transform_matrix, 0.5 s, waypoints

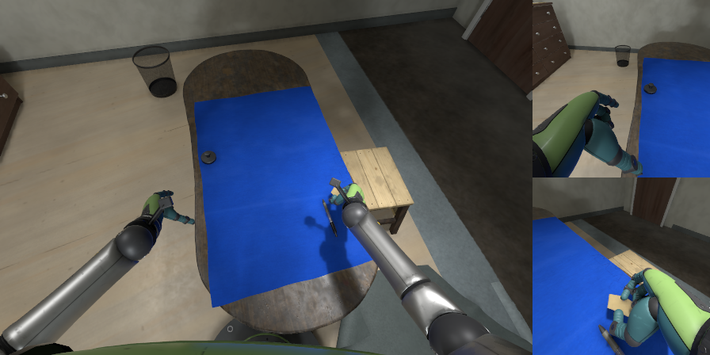R 575 -219 41, 37 35 -86, 68 -73 0, 10, tips 18 29 107, 18 62 108, 6 45 63, -10 42 56, -22 41 51. L 446 269 159, 38 -42 -82, -73 -68 1, 71, tips 15 12 123, 15 -106 124, 6 -43 74, -10 -40 66, -21 -39 60. Head 3 58. Camera 119 3 857, 53 3 -85, 5 -100 0
right matrix: 0.627 0.684 0.372 0.575 0.586 -0.729 0.354 -0.219 0.513 -0.004 -0.858 0.041; gripper: 0.010; thumb: 0.018 0.029 0.107; index: 0.018 0.062 0.108; middle: 0.006 0.045 0.063; ring: -0.010 0.042 0.056; little: -0.022 0.041 0.051
left matrix: 0.563 -0.734 0.380 0.446 -0.603 -0.679 -0.419 0.269 0.565 0.007 -0.825 0.159; gripper: 0.071; thumb: 0.015 0.012 0.123; index: 0.015 -0.106 0.124; middle: 0.006 -0.043 0.074; ring: -0.010 -0.040 0.066; little: -0.021 -0.039 0.060
head: 0.050 1.008

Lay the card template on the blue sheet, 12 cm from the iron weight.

right matrix: 0.219 0.968 0.122 0.554 0.826 -0.250 0.505 -0.101 0.519 -0.010 -0.855 0.045; gripper: 0.000; thumb: 0.018 0.034 0.104; index: 0.019 0.056 0.105; little: -0.021 0.041 0.051
left matrix: 0.563 -0.734 0.380 0.446 -0.603 -0.679 -0.418 0.269 0.565 0.007 -0.825 0.159; index: 0.015 -0.105 0.124; ring: -0.010 -0.040 0.067; little: -0.021 -0.038 0.060
